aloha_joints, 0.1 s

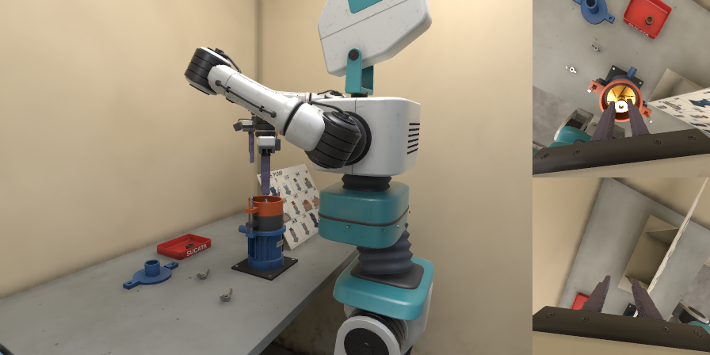R joints 115 37 -110 65 -70 95 -80, 566 -300 303, 0 0 -100, -97 -26 0, 50. L joints 119 12 -103 106 -64 77 122, 353 -5 251, 0 0 -100, 58 -82 0, 27. Torso joints 399. Base. Camera -190 880 457, 51 -84 -16, -85 -52 1
[2.070, 0.215, -1.797, 1.844, -1.117, 1.349, 2.135, 0.21, 2.010, 0.640, -1.912, 1.129, -1.228, 1.658, -1.390, 0.39, 0.399, 0.000, 0.000, 0.000]

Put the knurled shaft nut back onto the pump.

[2.058, 0.211, -1.808, 1.850, -1.133, 1.335, 2.141, 0.00, 2.009, 0.640, -1.912, 1.128, -1.228, 1.658, -1.390, 0.39, 0.399, 0.000, 0.000, 0.000]
